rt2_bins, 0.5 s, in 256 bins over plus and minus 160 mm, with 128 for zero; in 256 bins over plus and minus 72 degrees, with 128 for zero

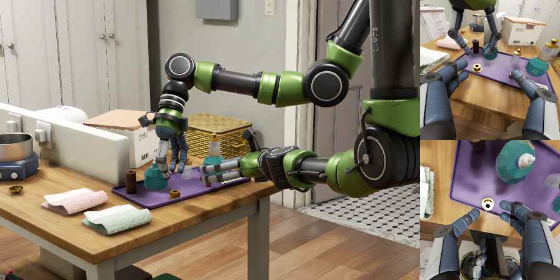R 577 -45 74, 1 -4 -100, -2 -100 4, 35, tips 0 -27 146, 12 25 147, -12 25 147. L 469 -63 84, 95 -17 -24, -18 -98 0, 77, tips 0 47 145, 12 -46 147, -12 -46 147. Base. Camera -58 1262 532, 37 -89 -26, -93 -37 -1

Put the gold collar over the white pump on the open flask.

0 125 130 117 128 129 127 185 128 128 128 128 128 128 128 128 128 128 128 128 128 128 128 99 128 128 128 128 128 128 128 128 128 128 128 128
